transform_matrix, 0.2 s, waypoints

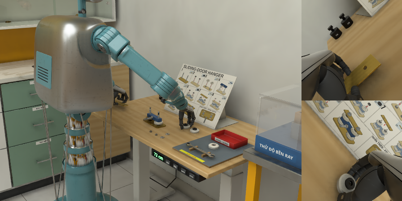R 502 -262 15, 0 0 -100, 99 15 0, 40, tips 16 16 125, 21 72 125, 4 70 125. L 406 231 17, 0 -1 -100, -100 1 0, 17, tips 17 -25 106, 17 -68 108, 6 -45 63. Base. Camera -779 -1623 749, 58 76 -31, 79 -61 0
right matrix: -0.147 0.989 0.003 0.502 0.989 0.147 0.003 -0.262 0.003 0.003 -1.000 0.015; gripper: 0.040; thumb: 0.016 0.016 0.125; index: 0.021 0.072 0.125; middle: 0.004 0.070 0.125
left matrix: -0.013 -1.000 -0.002 0.406 -1.000 0.013 -0.008 0.231 0.008 0.002 -1.000 0.017; gripper: 0.017; thumb: 0.017 -0.025 0.106; index: 0.017 -0.068 0.108; middle: 0.006 -0.045 0.063
base: 0.000 0.000 0.000

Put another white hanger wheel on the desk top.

right matrix: -0.146 0.989 0.001 0.502 0.989 0.146 0.002 -0.262 0.002 0.001 -1.000 0.014; gripper: 0.041; thumb: 0.016 0.015 0.125; index: 0.021 0.073 0.125; middle: 0.004 0.071 0.125
left matrix: -0.013 -1.000 -0.002 0.406 -1.000 0.013 -0.008 0.231 0.008 0.002 -1.000 0.018; gripper: 0.002; thumb: 0.016 -0.030 0.104; index: 0.019 -0.059 0.104; middle: 0.006 -0.044 0.064
